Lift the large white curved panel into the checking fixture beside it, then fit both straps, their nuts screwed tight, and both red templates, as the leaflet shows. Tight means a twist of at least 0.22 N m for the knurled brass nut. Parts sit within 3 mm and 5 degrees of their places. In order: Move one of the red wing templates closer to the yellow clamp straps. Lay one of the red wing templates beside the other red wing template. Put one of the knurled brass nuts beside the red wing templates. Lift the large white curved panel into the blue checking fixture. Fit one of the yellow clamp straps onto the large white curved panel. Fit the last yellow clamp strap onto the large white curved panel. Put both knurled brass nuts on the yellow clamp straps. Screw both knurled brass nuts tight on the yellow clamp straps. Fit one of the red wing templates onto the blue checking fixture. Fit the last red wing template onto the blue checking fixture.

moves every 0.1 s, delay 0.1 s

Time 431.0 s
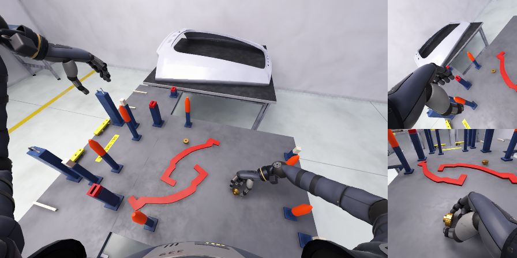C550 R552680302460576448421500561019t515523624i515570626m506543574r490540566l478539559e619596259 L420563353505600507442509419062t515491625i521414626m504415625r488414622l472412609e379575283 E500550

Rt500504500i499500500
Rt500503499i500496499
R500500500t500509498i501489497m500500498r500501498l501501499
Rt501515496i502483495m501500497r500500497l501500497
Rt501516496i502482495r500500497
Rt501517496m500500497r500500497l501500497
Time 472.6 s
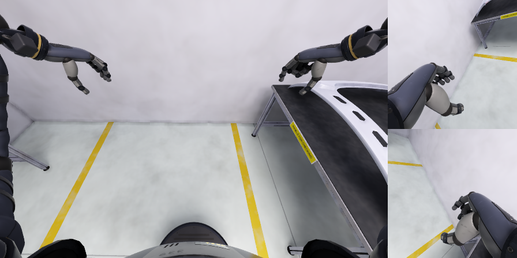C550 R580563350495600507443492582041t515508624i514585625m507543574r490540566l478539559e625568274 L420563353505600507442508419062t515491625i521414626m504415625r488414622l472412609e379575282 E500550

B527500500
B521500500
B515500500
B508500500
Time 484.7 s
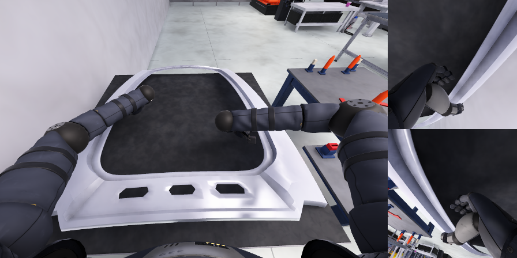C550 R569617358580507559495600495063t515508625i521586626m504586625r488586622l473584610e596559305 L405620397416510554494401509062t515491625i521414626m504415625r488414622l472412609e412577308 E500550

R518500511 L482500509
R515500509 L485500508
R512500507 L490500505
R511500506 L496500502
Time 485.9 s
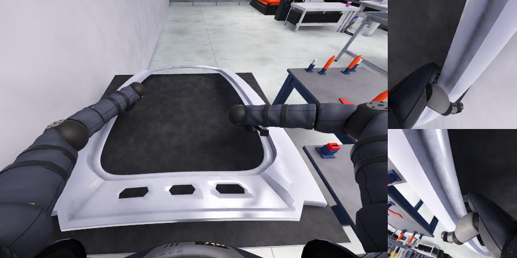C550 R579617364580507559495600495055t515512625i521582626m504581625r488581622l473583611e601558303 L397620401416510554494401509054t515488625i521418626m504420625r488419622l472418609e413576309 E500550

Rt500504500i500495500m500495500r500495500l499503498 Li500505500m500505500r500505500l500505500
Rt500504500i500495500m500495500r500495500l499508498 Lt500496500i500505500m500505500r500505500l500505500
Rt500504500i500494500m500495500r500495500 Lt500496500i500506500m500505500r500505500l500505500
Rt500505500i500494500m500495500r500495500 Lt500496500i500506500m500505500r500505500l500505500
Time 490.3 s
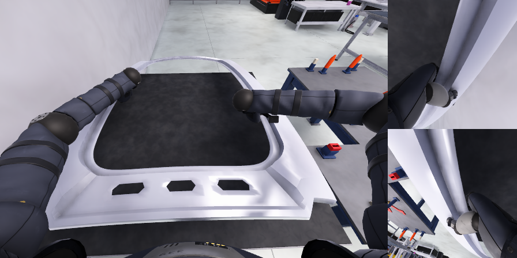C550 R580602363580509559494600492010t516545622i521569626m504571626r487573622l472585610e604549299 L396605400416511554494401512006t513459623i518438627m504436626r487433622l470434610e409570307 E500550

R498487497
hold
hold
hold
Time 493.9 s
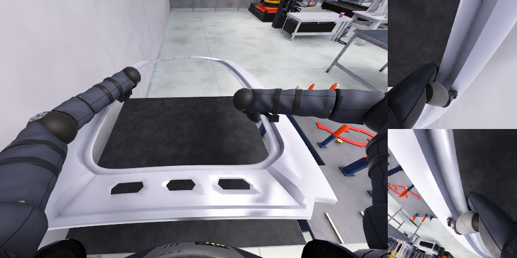C550 R580602363580509559495600492010t516545622i521570626m504571627r487573622l472585610e604549299 L396605401416511554494401512006t513459623i518439627m504436626r487433622l470433610e409569307 E500550

Re499496500 Le499497500
hold
R499488495
hold
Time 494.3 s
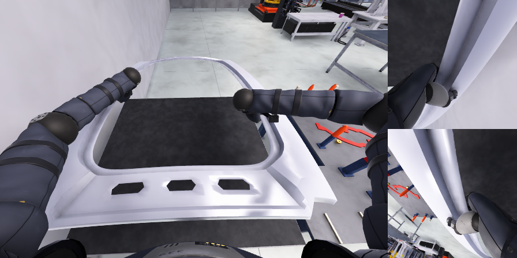C550 R580602363580509559495600492010t516545622i521570626m504571627r487573622l472585610e604549299 L396606400416511554494401512006t513458623i518438627m504436626r487433622l470433610e409570306 E500550

hold
R499491493505500500500 L502487493505500500500
R499495492506500500500 L502490492506500500500
R498500491506500500500 L502492491506500500500
R499500490507500500500 L502492489507500500500
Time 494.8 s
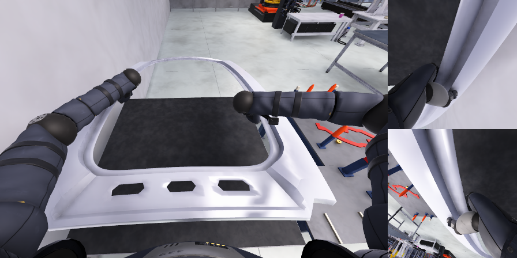C550 R580604362580508559494600494010t516545622i521569626m504571627r487574622l472585610e604551299 L396607400416510554495401510006t513459623i518439627m504436627r487433622l470433610e407571305 E500550

R501501485508500500500 L504492485508500500500
R503499480507500500500 L506492480507500500500
R505496473506500500500 L509489473507500500500
R508493468506500500500 L512488468
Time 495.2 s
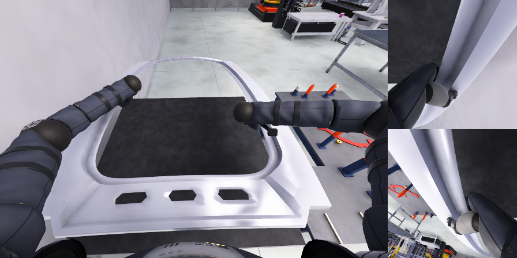C550 R581609357580505560494600499011t516545622i521570626m504571627r487574622l472585610e608554295 L397609394417507555495400505006t513459623i518439627m504436627r487433622l470433610e401574301 E500550

R510491463e516497486 L514487463
R511489461e518495484 L515486461
R511488463e517497484 L515486461504499500500e485500489
R511489464e515499484 L514487464e488499491
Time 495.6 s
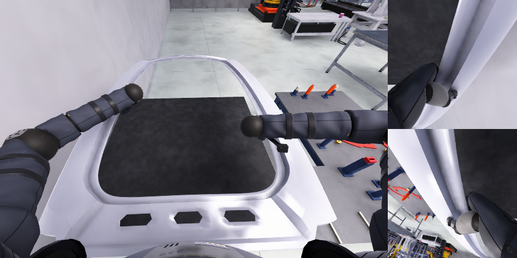C550 R586609344580504560494600501010t517546622i521570626m504572627r487574622l472585610e615553289 L402609381417506555495400503006t514458622i518438627m504436627r487433622l470433610e394575296 E500550

R509488468e513499485 L513487468e490499492
R507489472e511499487 L511488471e492500493
R506490477e509499489 L510488475e494501494
R504490481e506499492 L508488480e496500496
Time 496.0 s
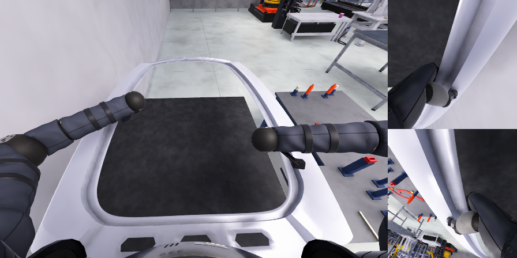C550 R590609332580504560494600501010t517546622i521570626m504572627r487574622l472585610e621553282 L406608369416505555495400503006t514458622i518438627m504436627r487433622l470433610e390576293 E500550

R501490487e503499496 L505489487e498500498
Re500499500 Le499498500
hold
R498491498 L502489497
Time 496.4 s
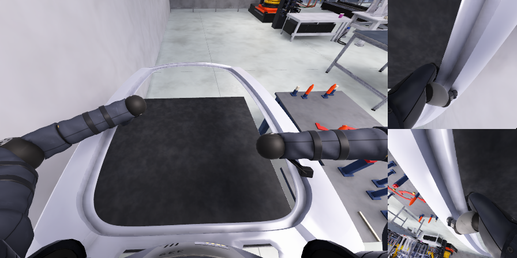C550 R591609328580504560494600501011t517546622i521570626m504572627r487574622l472585610e622553281 L408608366416506555496400503006t513458622i518438627m504436627r487432622l470432610e389576292 E500550

hold
Rt503527483r500493498 B498500501
B495500502
B492500504
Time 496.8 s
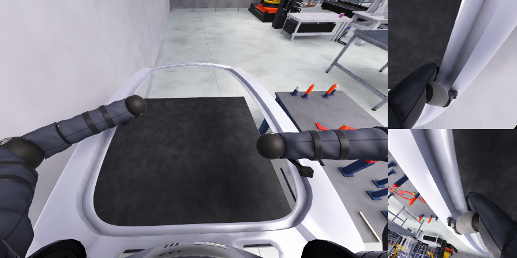C550 R591609328580504560494600501011t517546622i521570626m504572627r487574622l472585610e622553280 L408608366416506555496400504006t513458622i518438627m504436627r487432622l470432610e389576291 E500550

B488500506
Rt503527484r501494499 B484500508
B481500509
B477500511
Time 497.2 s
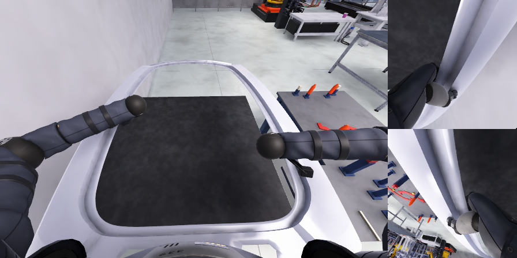C550 R591609328580504560494600501010t517546622i521570627m504572627r487574622l472585610e622553280 L408608366416506554495400503006t514458622i518438627m504436627r487432622l470433610e389576290 E500550

B474500513
B471500514
B467499516
B464499518
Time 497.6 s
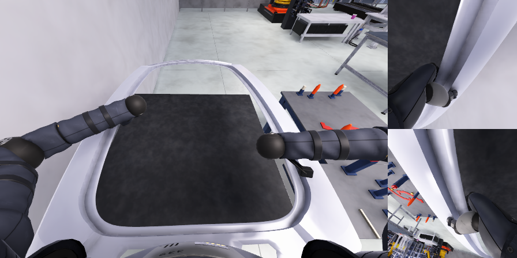C550 R591609328580504560494600501010t517546622i521570626m504572627r488574622l472585610e621553279 L408608366416506554495400503006t514458622i518438627m504436627r487432622l470433610e389576289 E500550

B461499518
B458499518
B455499520
R498490496 L502488494 B453499522
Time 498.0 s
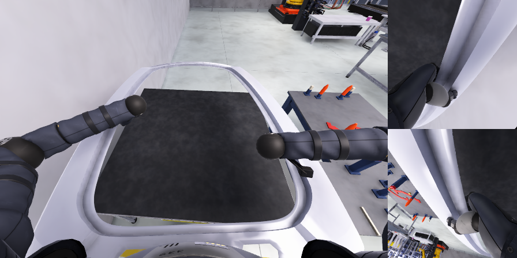C550 R591609328580504560494600501011t517546622i521570626m504572627r488575622l472585610e622553279 L408608366416506554495400503006t513458622i518438627m504436627r487432622l470432610e389576288 E500550

B450499523
B447499525
B444499526
B442499527
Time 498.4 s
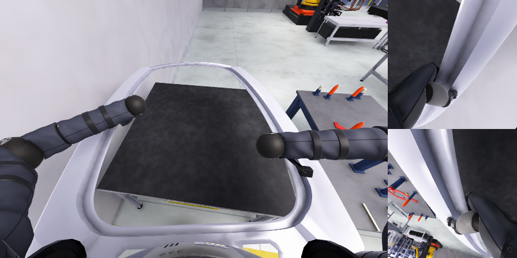C550 R591609328580504560494600501011t517546622i521570626m504572627r488575622l472585610e621553278 L408608366416506554496400503006t514458622i518438627m504436627r487432622l470432610e389576287 E500550

B440498528
R499491496 B438498530
B435498530
B434498530
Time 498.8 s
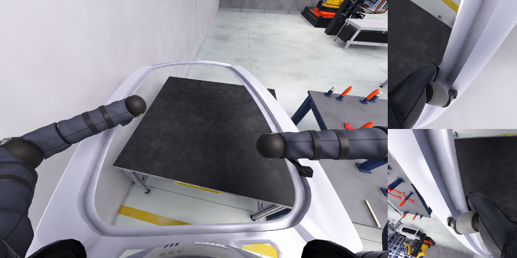C550 R591609329580504560494600501010t517546622i521570627m504572627r488575622l472585610e621553278 L407608366416506554495400503006t514458622i518438627m504436627r487432622l470433610e389576287 E500550

B432498531
B431498532
B429498533
B428498534
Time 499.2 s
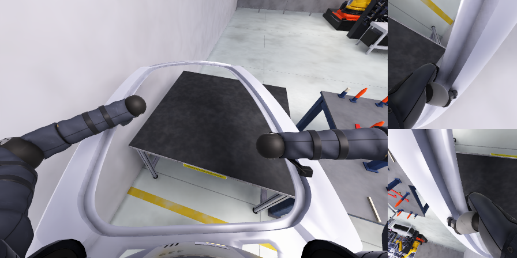C550 R591609329580504560494600501011t517546622i521570626m504572627r488575622l472585610e621553278 L408608366416506554495400503006t514458622i518438627m504436627r487432622l470433610e389576286 E500550

B427498534
B426497535
B425497535
L502488495 B425497534
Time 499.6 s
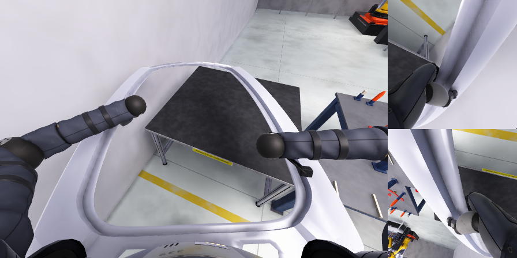C550 R591609328580504560494600501011t517546622i521570627m504572627r488575622l472585610e621553278 L408608366416505554496400503006t514458622i518438627m504436627r487432622l470432610e389576286 E500550

B425497534
B424497535
B424497534
B424498534
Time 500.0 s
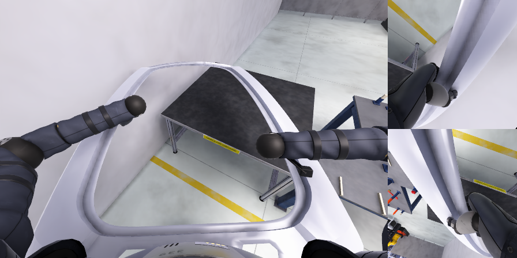C550 R591609329580504560494600501011t517546622i521570627m504572627r488575622l472585610e621553278 L407608366416506554496400503006t514458622i518438627m504436627r487432622l470432610e389576286 E500550

B424498534
B425497535
B426497536
B426497534
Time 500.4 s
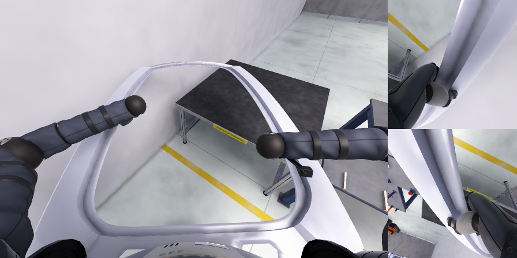C550 R591609329580504560494600501011t517546622i521570627m504572627r488575622l472585610e621554279 L407608366416505554496400503006t514458622i518438627m504436627r487432622l470433610e388576287 E500550

B427498532
B428498532
B429498533
B431497534
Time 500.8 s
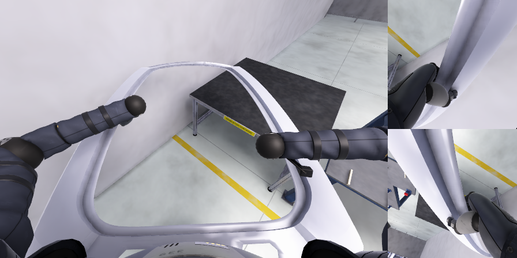C550 R591609329580504560494600501011t517546622i521570627m504572627r488575622l472585610e621553279 L408608366416506554495400503006t514458622i518438627m504436627r487432622l470432610e389576287 E500550

B433497532
B434498529
B436498527
B438498529
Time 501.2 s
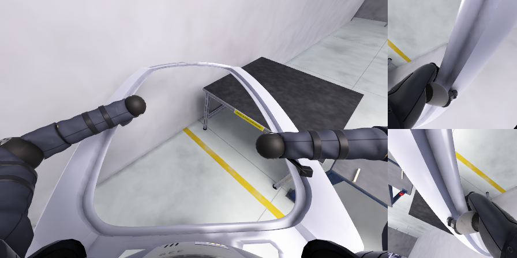C550 R591609329580504560494600501011t517546622i521570626m504572627r488575622l472585610e622553279 L408609366416506555495400503006t514458622i518438627m504436627r487432622l471432610e389576287 E500550

B440498528
R499491497 B442498526
B444498524
B447499523
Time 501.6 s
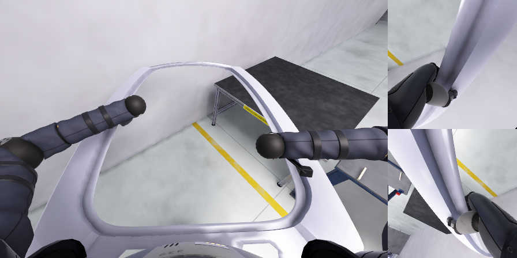C550 R591609329580504560494600501011t517546622i521570627m504572627r488575622l472585610e621554279 L407608366416505554496400503006t514458622i518438627m504436627r487432622l471432610e389576288 E500550

B450499521
B453499521
B455499520
L503489498 B458499518
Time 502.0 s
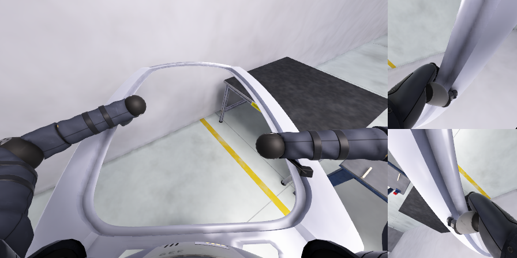C550 R591609329580504560494600501011t517546622i521570627m504572627r488575622l472585610e621554280 L407608366416505554496400503006t514458622i518438627m504436627r487432622l471432610e389576289 E500550

R499491497 L503489498 B461499517
B465499515
B468499513
B471500511
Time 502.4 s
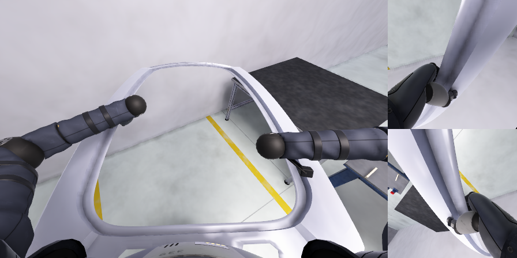C550 R591609329580504560494600501011t517546622i521570626m504572627r488575622l472585610e622554280 L408608366416505554496400503006t514458622i518438627m504436627r487432622l471432610e389576291 E500550

B474500510
B478500509
B481500509
L502489497 B484500507
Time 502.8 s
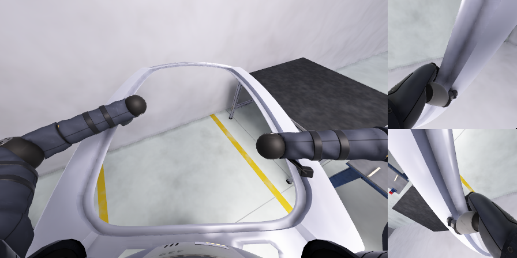C550 R591609328580504560494600501011t517546622i521570627m504572627r488575622l472585610e622553281 L408608366416505555496400503006t514458622i518438627m504436627r487432622l471432610e389576291 E500550

B488500506
B492500505
B495500504
hold
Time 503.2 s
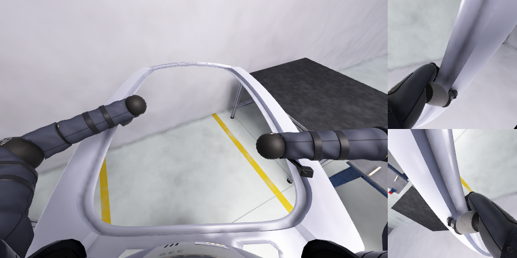C550 R591609328580504560494600501011t517546622i521570627m504572627r488575622l472585610e622554281 L408608366416505555496400503006t514458622i518438627m504436627r487432622l471432610e390576292 E500550

B500500498
B500500493
B500500487
B500500481
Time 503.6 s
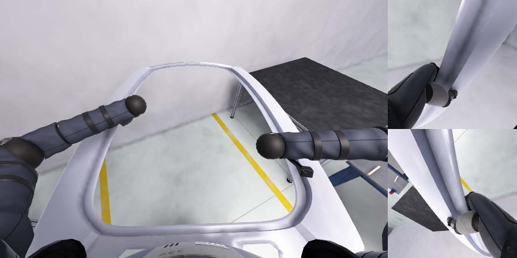C550 R591609328580504560494600501011t517546622i521570627m504572627r488575622l472585610e623553280 L408608366416506554495400503006t514458622i518438627m504436627r487432622l471432610e390576293 E500550

B500500475
L505488496 B499500470
R500491496 B499500465
B500500460
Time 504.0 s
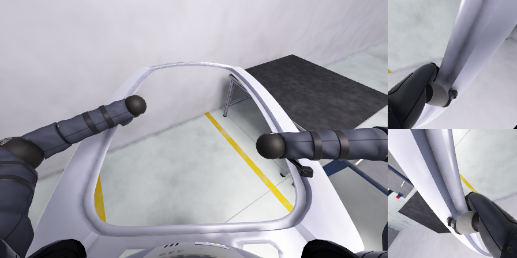C550 R591609328580504560494600501011t517546622i521570627m504572627r488575622l472585610e623553279 L408608366416506554496400503006t514458622i518438627m504436627r487432622l471432610e391576294 E500550

R499491496503501500500 L503488497 B500500455
B499500451
R499491496 B499500447
B499500443
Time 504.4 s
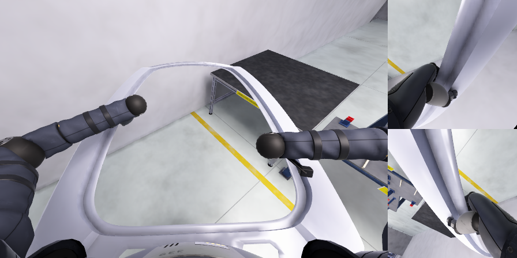C550 R592609328580504559494600501011t517546622i521570627m504572627r488575622l472585610e624553278 L408608366416506554495400503006t514458622i518438627m504436627r487432622l471432610e392576294 E500550

B499500439
B499500435
L503488496 B499500432
R499491496 B498500429
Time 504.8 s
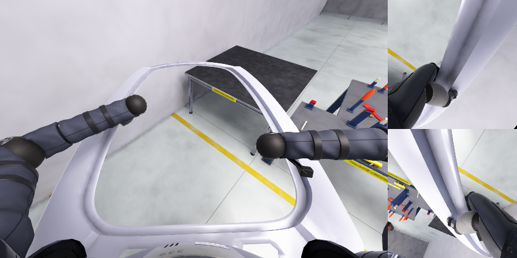C550 R592609328580504559494600501011t517546622i521570627m504572627r488575622l472585610e624553277 L408608366416506554495400503006t514458622i518438627m504436627r487432622l471432610e392576295 E500550

L503489496 B498500426
B499500423
L503488495 B499500420
B498500419
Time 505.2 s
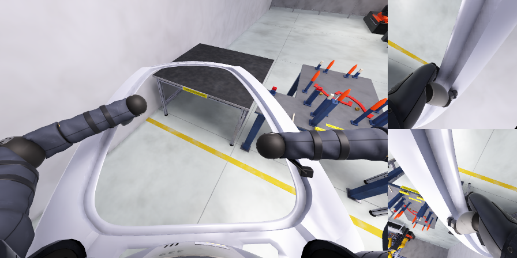C550 R592609328580504559494600501011t517546622i521570627m504572627r488575622l472585610e624553277 L408608366416506554495400503006t514458622i518438627m504436627r487432622l471432610e393576296 E500550

R499491496 B498500417
B499500416
B499500414
B499500414
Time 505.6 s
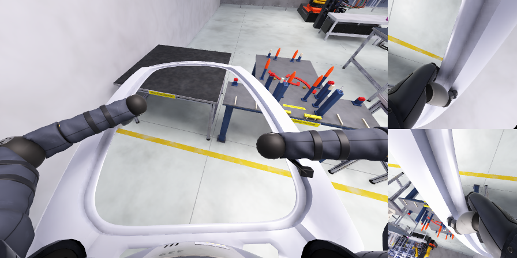C550 R592609328580504559494600501011t517546622i521570627m504572627r488575622l472585610e624553276 L408608366416506554495400503006t514458622i518438627m504436627r487432622l471432610e393576296 E500550

B498500414
B498500414
R498490495 B498500414
B499500414
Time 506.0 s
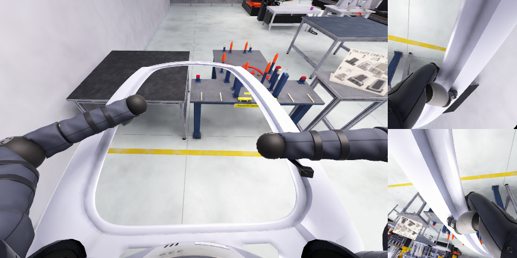C550 R592609328580504559494600501011t517546622i521570627m504572627r488575622l472585610e624553276 L408608366416506554495400503006t514458622i518438627m504436627r487432622l471432610e393576296 E500550

B499500415
B499500417
B498500419
B498500421
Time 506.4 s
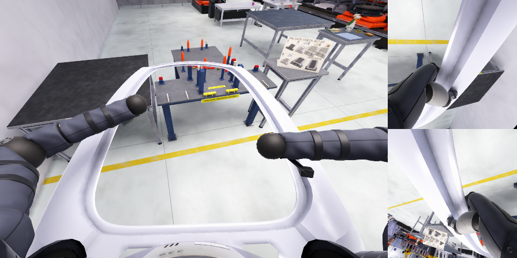C550 R592609328580504559494600501011t517546622i521570627m504572627r488575622l472585610e624553276 L408608366416506555495400503006t514458622i518438627m504436627r487432622l471432610e392576295 E500550

B499500424
B499500426
B499500429
B499500432
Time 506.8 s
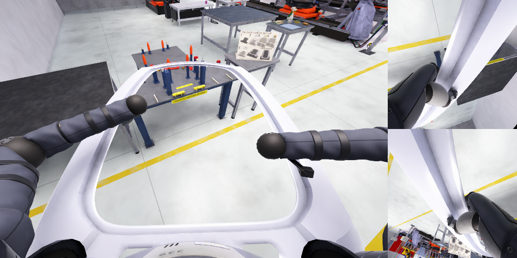C550 R592609328580504559494600501011t517546622i521570627m504572627r488575622l472585610e624553277 L408608366416506555495400503006t514458622i518438627m504436627r487432622l471432610e392576295 E500550

B499500436
B499499440
R497490496 B499499444
B499499448
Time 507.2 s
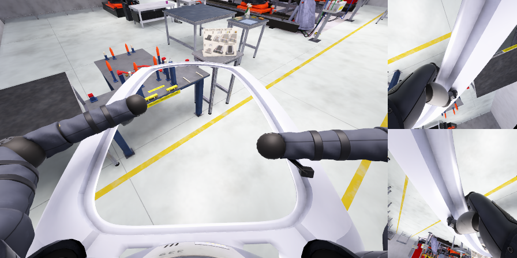C550 R592609328580504559494600501011t517546622i521570627m504572627r488575622l472585610e623553278 L408608366416506555495400503006t514458622i518438627m504436627r487432622l471432610e392576295 E500550

L500489495 B499499452
R496491497 L500489495 B499499457
B499499462
B499499467
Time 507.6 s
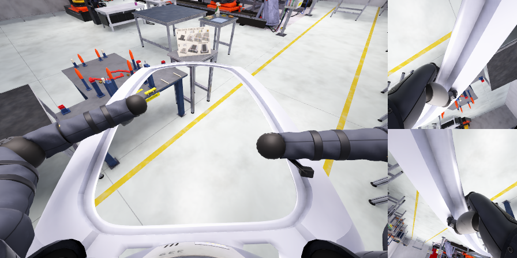C550 R592609328580504559494600501011t517546622i521570627m504572627r488575622l472585610e623554279 L408608366416506554496400503006t514458622i518438627m504436627r487432622l471432610e391576294 E500550

R497490497 B499499471
L501489495 B499499476
B500499482
R497491498 L500489495 B500499488
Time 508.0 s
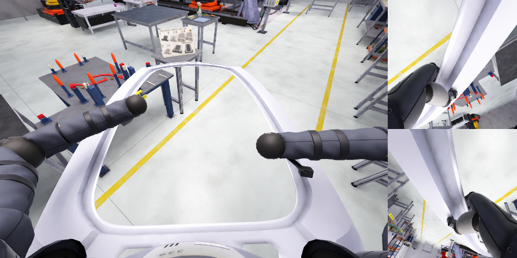C550 R592609328580504559494600501011t517546622i521570627m504572627r488575622l472585610e622554280 L408608366416505555496400503006t514458622i518438627m504436627r487432622l471432610e390576293 E500550

R496491498 B500499493
hold
hold
hold
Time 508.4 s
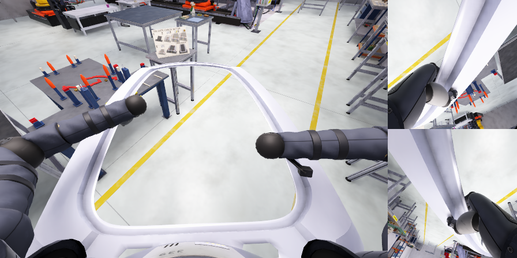C550 R591609328580504559494600501011t517546622i521570627m504572627r488575622l472585610e622554281 L408608366416506554496400503006t514458622i518438627m504436627r487432622l471432610e390576292 E500550

L502488495
hold
hold
hold
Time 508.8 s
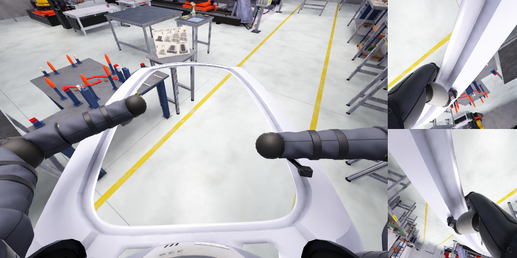C550 R591609328580504559494600501011t517546622i521570627m504572627r488575622l472585610e622554281 L408608366416505554496400503006t514458622i518438627m504436627r487432622l471432610e390576292 E500550

B500500500
B501500500
B503500501
B507500503
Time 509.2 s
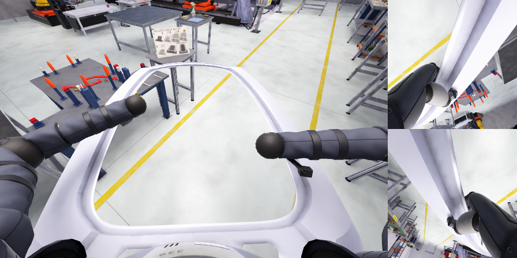C550 R591609328580504559494600501011t517546622i521570627m504572627r488575622l472585610e622554281 L408608366416505554496400503006t514458622i518438627m504436627r487432622l471432610e390576293 E500550

B510500506
B514500509
B517500511
B520500512
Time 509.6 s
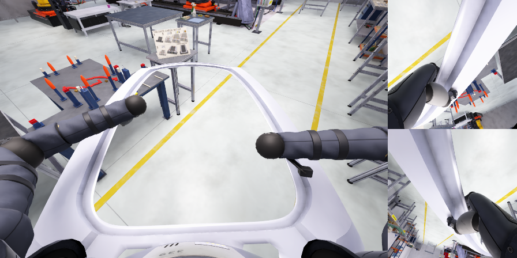C550 R591609328580504559494600501011t517546622i521570627m504572627r488575622l472585610e622554281 L408608366416505555496400503006t514458622i518438627m504436627r487432622l471432610e389576293 E500550

B522501514
B526501517
B529501518
B532501518
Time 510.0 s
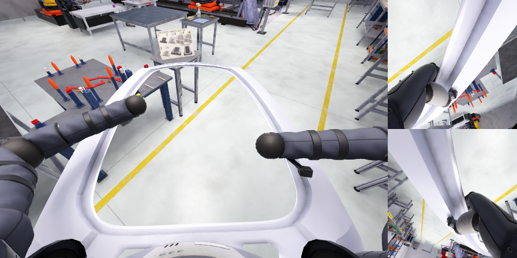C550 R591609328580504559494600501011t517546622i521570627m504572627r488575622l472585610e622554282 L408608366416505554496400503006t514458622i518438627m504436627r487432622l471432610e390576293 E500550

R498491499 B535501520
B538502520
R497491499 B540502521
B543502520
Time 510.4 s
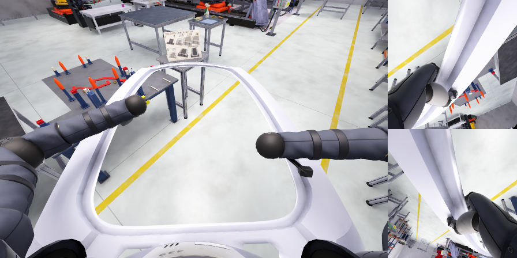C550 R591609328580504559494600501011t517546622i521570627m504572627r488575622l472585610e621554281 L408608366416505554496400503006t514458622i518438627m504436627r487432622l471432610e389576292 E500550

L501489496 B546502520
B548502520
B551502520
B553502520
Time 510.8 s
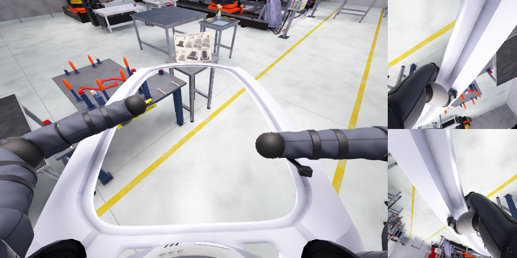C550 R591609329580504559494600501011t517546622i521570627m504572627r488575622l472585610e622554282 L408608366416505554496400503006t514458622i518438627m504436627r487432622l471432610e389576293 E500550

B555502521
B557502521
B559502522
B561502522
